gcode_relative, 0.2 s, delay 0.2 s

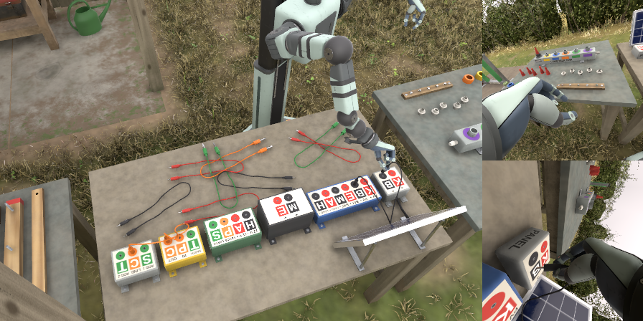R 636 -259 108, 64 -34 -69, 49 87 3, 0, tips 7 29 105, 18 44 106, 6 38 53, -9 36 47. L 346 375 251, 6 -54 -84, -99 -12 0, 14, tips 13 -20 104, 13 -58 105, 6 -37 62, -9 -34 55. Base. Camera 761 -1199 1238, -39 43 -81, 74 67 0

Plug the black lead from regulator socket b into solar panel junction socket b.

T1 G91 G1 X1.3 Y-0.7 Z1.3 A5.6 B-2.3 C-0.1 S0.0
T2 G91 G1 X0.0 Y0.0 Z0.0 A0.0 B0.0 C0.0 S14.0
